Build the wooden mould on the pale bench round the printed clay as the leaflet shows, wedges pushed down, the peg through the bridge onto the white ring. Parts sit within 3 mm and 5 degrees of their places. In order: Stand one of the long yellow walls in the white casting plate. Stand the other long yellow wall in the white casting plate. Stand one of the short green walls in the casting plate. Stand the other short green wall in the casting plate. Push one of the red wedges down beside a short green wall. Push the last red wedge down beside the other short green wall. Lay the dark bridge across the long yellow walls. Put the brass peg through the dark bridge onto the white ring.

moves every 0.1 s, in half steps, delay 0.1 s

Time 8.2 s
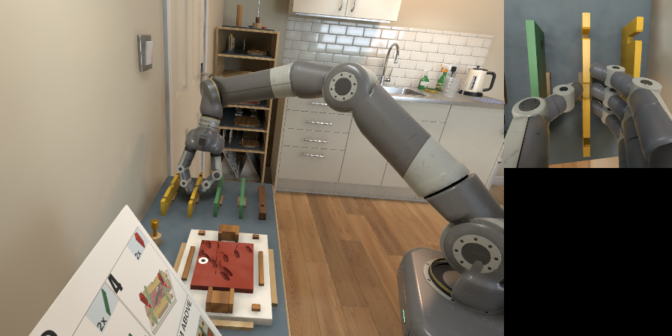C523 R466609460486593466401487505007t500481676i530511679m500512678r470513678e556525429

R499496498t500520491i500491496m500490496
R500478496
R501458484i500490496
R508454450
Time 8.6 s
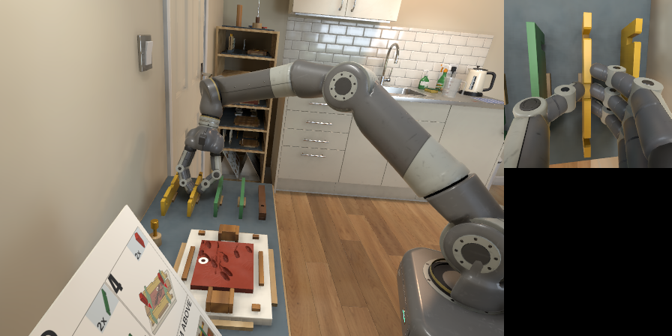C523 R466607459487593466401487505004t500484675i530511678m500511678r470512678e556525428

R515460416
R516468400503500501500
R517476398504500500500
R519486397
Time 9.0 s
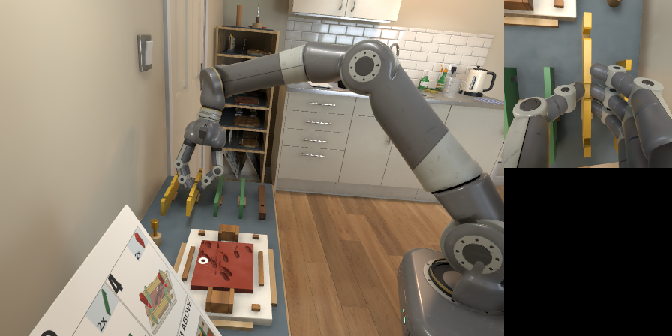C523 R468599444486593467401486505004t500484675i530511678m500511678r470512678e562512419

R518494395
R516498396502498499500
R517498393
R518498395502500499500
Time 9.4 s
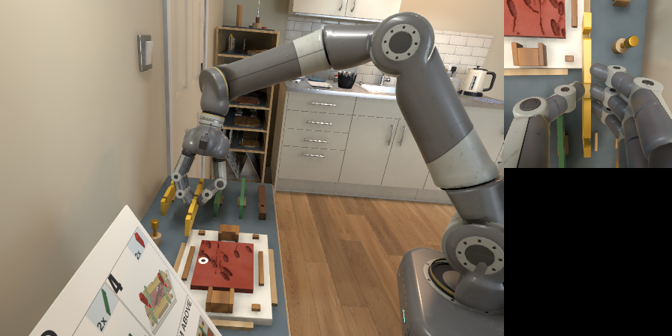C523 R472597421486594469401486504004t500484675i530511678m500511678r470512678e569501407

R517498398
R516502396
R517504402502500499500
R514504424
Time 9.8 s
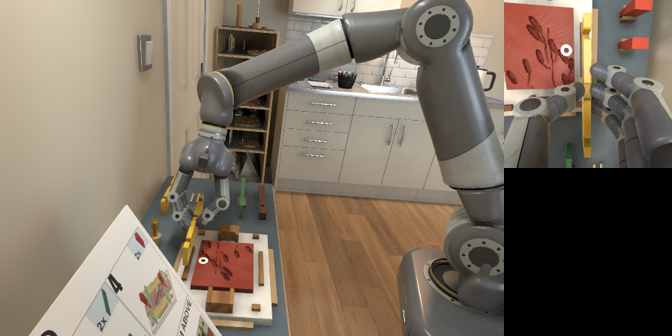C523 R476597397486594470401487504004t500484675i530511678m500511678r470512678e575494396

R508504446
R504504474
R503500492
hold
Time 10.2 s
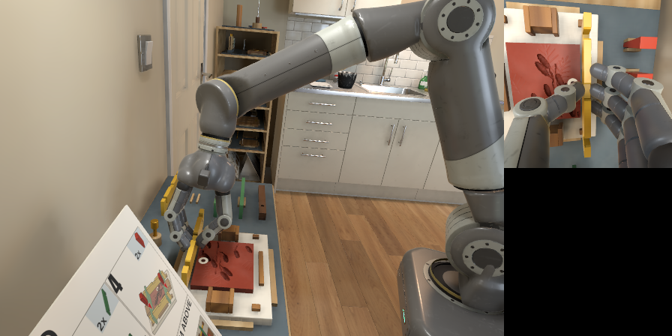C523 R478598385486595471401487504004t500484675i530511678m500511678r470512678e577492391

hold
R498508501500500496500
R496516500499500494500
R496518500
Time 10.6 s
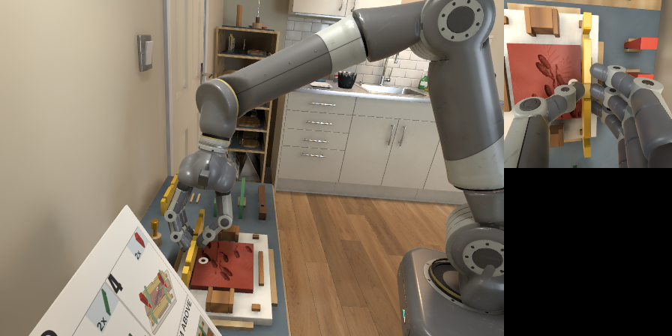C523 R479599385487595471401488504004t500484675i530511678m500511678r470512678e576493391

R500512500499500498500
R504506498
R504504498
R503504497
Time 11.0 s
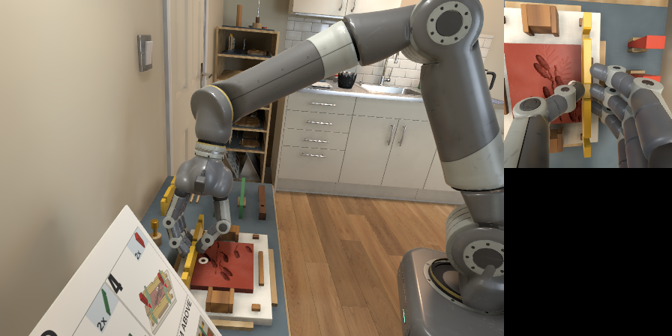C523 R478602384489595470401490504004t500484675i530511678m500511678r470512678e574494392

R503506497
R502510499497500499500
R501510502496500500500
R499510503494500501500
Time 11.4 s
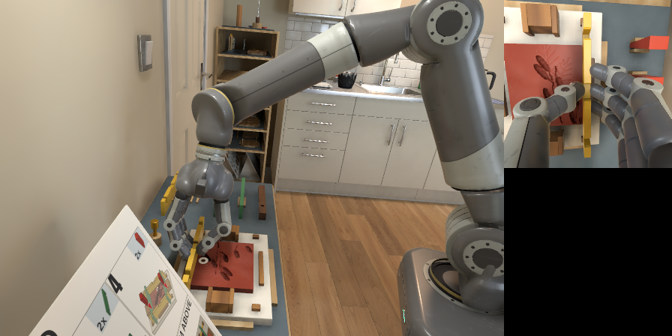C523 R479603384489595470401490504004t500484675i530511678m500511678r470512678e574494393

R499508503494500501500
R499506503496500500500
hold
hold
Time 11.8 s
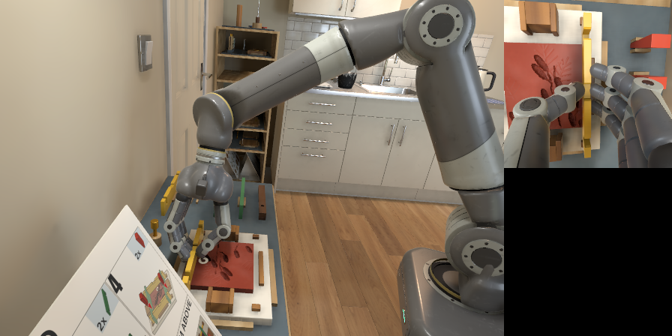C523 R478605385489593466401490504004t500484675i530511678m500511678r470512678e573495395

Rt500510496i500495498m500495498r500495498
Rt500499500i500499500m500499500r500499500
Rt500498500i500501500m500501500r500501500
Rt500498500i500503500m500503500r500503500
Rt500497500i500504500m500504500r500504500
Rt500493500i500510500m500510500r500509500
Rt500493500m500508500
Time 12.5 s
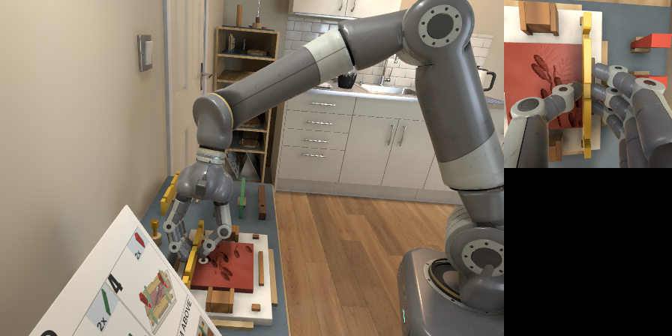C523 R478605385489593466401490505010t500481675i530514678m500514678r470515678e572495395

Rt500497500
Rt500499500
hold
R500488500
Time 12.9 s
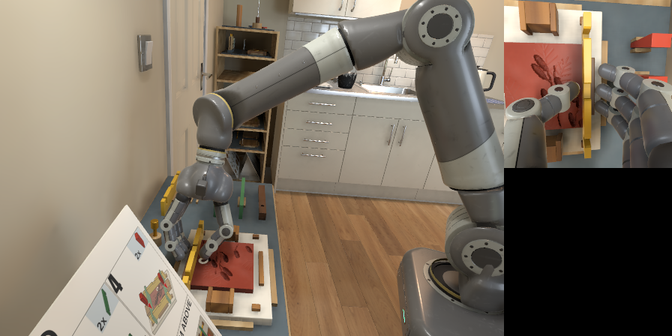C523 R478605385489593466401490505023t500475676i530522678m500522678r470522678e572495395

R500466500
R496450511
R490446531
R478454558501500502500
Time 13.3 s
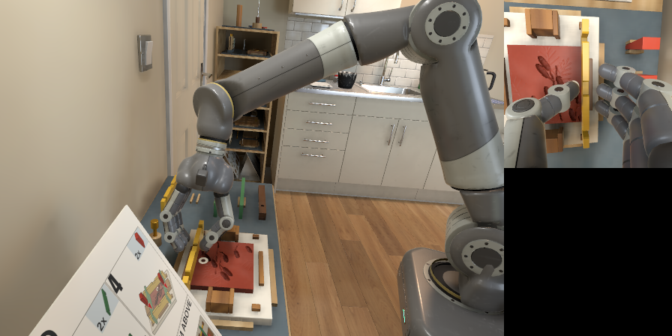C523 R478598385489593466401490505024t500475676i530523678m500522678r470522678e574494394

R468470580499500503500
R462484594499500503500
R460494600500500504500
R461498599500502504500
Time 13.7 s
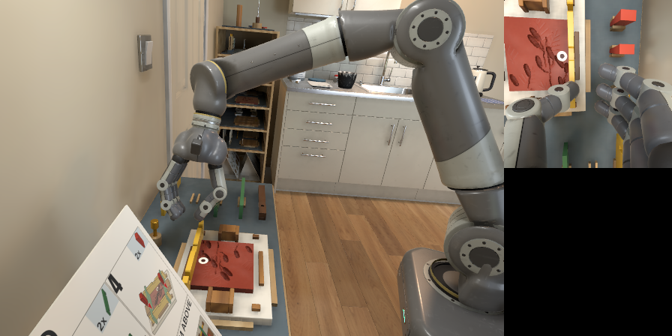C523 R472591402487593466401488505024t500475676i530523678m500522678r470522678e571497400

R461504599500502504500
R461508599
R461510599500500504500
R461510597501502506500
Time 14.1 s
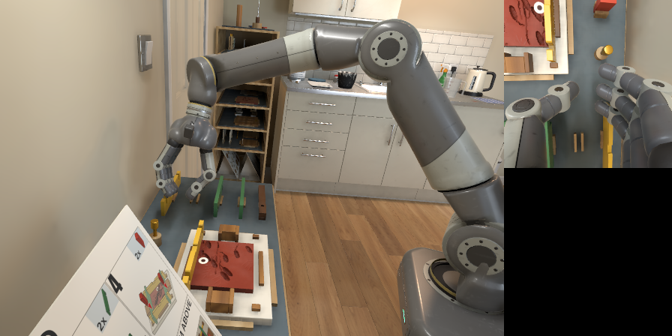C523 R463591424485593466401486505024t500475676i530523678m500522678r470522678e562506410

R461510599501502506500
R462512596
R463518592502502504500
R468522580502502504500
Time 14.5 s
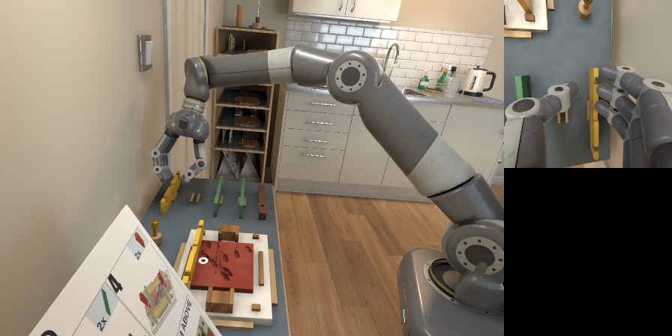C523 R455593446482592465402483506024t500475676i530523678m500522678r470522678e553522421

R474520560
R482514539502500504500
hold
hold
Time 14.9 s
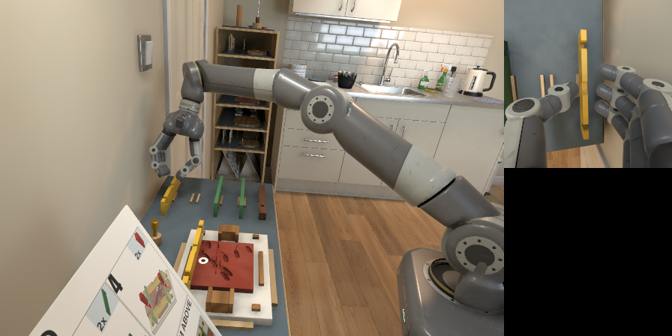C523 R449598459480592466402481506024t500475676i530523678m500522678r470522678e545539428

hold
hold
R498516501
R497532499
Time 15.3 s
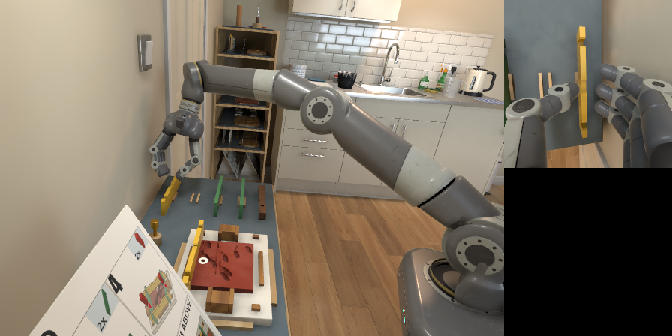C523 R449598460480592467402481506024t500475676i530523678m500522678r470522678e545539428

R497538499
R500534500
R500532500
R500530500
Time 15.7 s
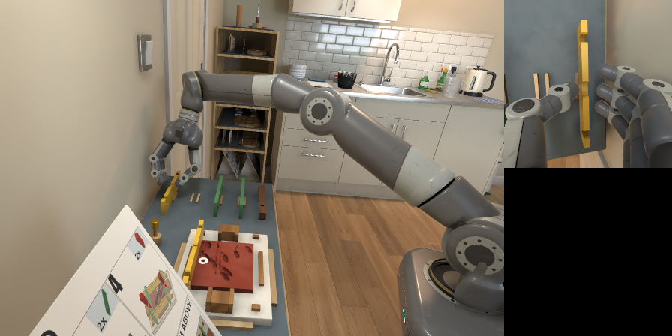C523 R448605460480592467402481506024t500475676i530523678m500522678r470522678e545539429

R500516500
R502504499
hold
hold
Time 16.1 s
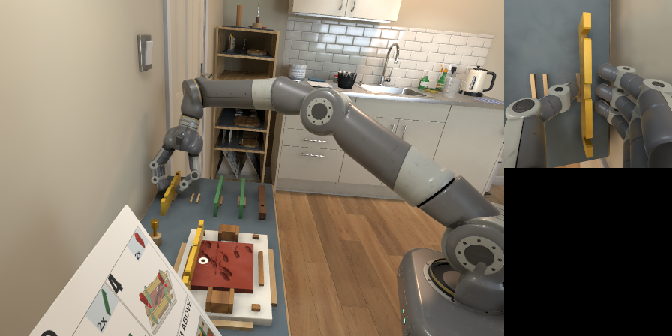C523 R448609460480592467402481506024t500475676i530523678m500522678r470522678e545539429

Rt500503500i500496500m500496500r500495500
Rt500504500i500495500m500495500
Rt500504500i500495500m500495500r500495500
Rt500504500i500495500m500495500r500494500
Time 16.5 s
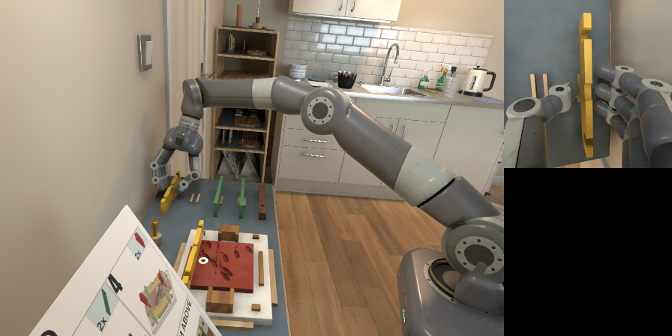C523 R448609459480592467402481506019t500477676i530520678m500520678r470519678e546539429

Rt500504500i500495500m500495500r500495500
Rt500504501i500495500m500495500r500494500
Rt500504501i500495500m500495500r500494500
Rt500502500i500495500m500495500r500499500
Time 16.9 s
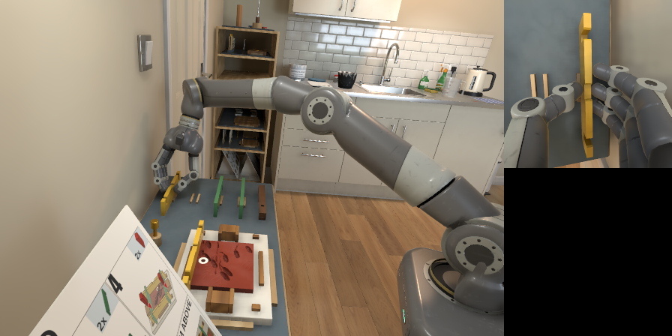C523 R448609459479592467402480506009t500481676i530514678m500514678r470514678e546539429

Ri500499499m500499499r500498499
Rt500509496i500496498m500496498r500494497
Rt500517493i500493497m500492497r500490496
Rt500522490i500490496m500489496r500488495
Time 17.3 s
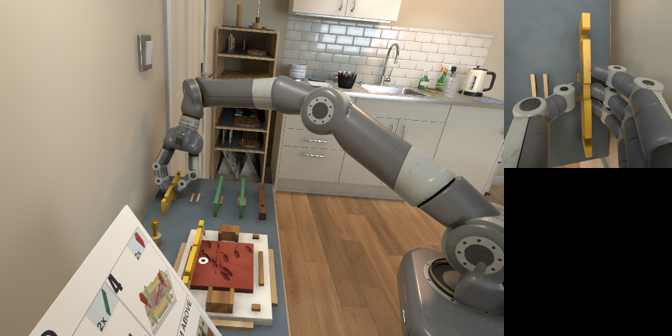C523 R448609459480592467402481506007t500482676i530512678m500512678r470512678e546539429

R500496500
R502476499i500489495m500489495r500488495
R507456492
R523450472
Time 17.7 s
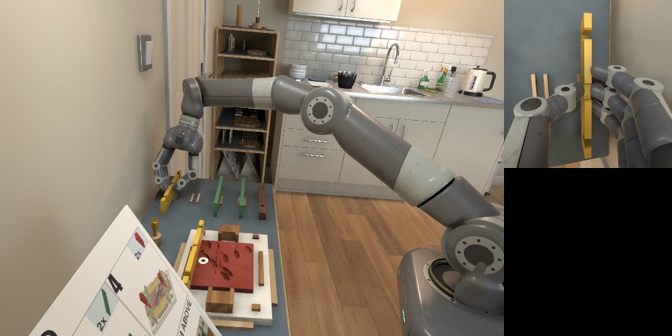C523 R449607459480592467402481506004t500484676i530512678m500511678r470511678e546539429

R538456454
R552458441
R559458432
R565460425502500499500
